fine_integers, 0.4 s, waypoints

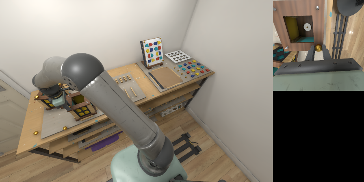R 498 354 173, 0 0 -100, -100 -5 0, 24. Base. Camera 2 116 727, 58 -29 -76, -44 -90 0
49761,35446,17298,-22787,21613,59,2399,0,0,0

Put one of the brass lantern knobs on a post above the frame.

49760,35446,17098,-21664,22734,52,3899,1,19,-1
